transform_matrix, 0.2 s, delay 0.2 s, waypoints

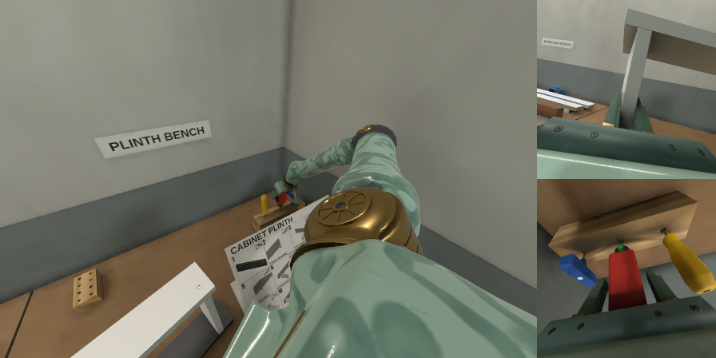R 324 -694 158, 44 -26 -86, 52 86 1, 66. L 388 112 145, 90 -22 38, -23 -97 0, 18. Base. Head -63 34. Camera 71 -79 699, 38 -74 -56, -89 -46 0
right matrix: -0.735 0.516 0.439 0.324 0.448 0.856 -0.258 -0.694 -0.509 0.007 -0.861 0.158; gripper: 0.066
left matrix: -0.371 -0.233 0.899 0.388 0.088 -0.972 -0.216 0.112 0.924 -0.001 0.382 0.145; gripper: 0.018
base: 0.000 0.000 0.000
head: -1.098 0.598

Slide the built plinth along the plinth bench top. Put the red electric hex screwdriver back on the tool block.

right matrix: -0.736 0.516 0.437 0.320 0.447 0.856 -0.259 -0.690 -0.508 0.005 -0.861 0.176
left matrix: -0.361 -0.230 0.904 0.388 0.084 -0.973 -0.214 0.112 0.929 -0.001 0.371 0.145; gripper: 0.000
base: 0.000 0.000 0.001
head: -1.097 0.598
